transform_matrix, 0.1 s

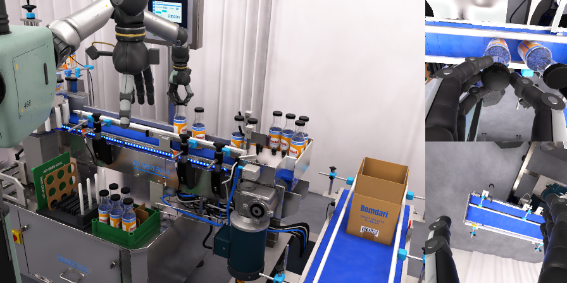R 447 -189 839, 0 0 -100, 0 100 0, 126, tips 0 -75 145, 23 74 147, 0 74 147, -23 74 147. L 427 724 553, 0 4 -100, 92 -40 -2, 34, tips 0 26 145, 23 -13 147, 0 -26 146, -23 -12 146. Base. Camera 660 -1035 1146, -4 91 -40, 100 6 4
right matrix: -1.000 0.000 0.001 0.447 0.000 1.000 0.004 -0.189 -0.001 0.004 -1.000 0.839; gripper: 0.126; thumb: 0.000 -0.075 0.145; index: 0.023 0.074 0.147; middle: 0.000 0.074 0.147; ring: -0.023 0.074 0.147
left matrix: 0.397 0.918 -0.005 0.427 0.917 -0.396 0.041 0.724 0.035 -0.020 -0.999 0.553; gripper: 0.034; thumb: 0.000 0.026 0.145; index: 0.023 -0.013 0.147; middle: 0.000 -0.026 0.146; ring: -0.023 -0.012 0.146
base: 0.000 0.000 0.000

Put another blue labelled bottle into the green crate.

right matrix: -1.000 0.000 0.002 0.446 0.000 1.000 0.005 -0.190 -0.002 0.005 -1.000 0.839
left matrix: 0.396 0.918 0.000 0.425 0.918 -0.396 0.038 0.722 0.035 -0.015 -0.999 0.597; gripper: 0.019; thumb: 0.000 0.003 0.136; index: 0.023 0.000 0.142; middle: 0.000 -0.015 0.143; ring: -0.023 -0.001 0.142
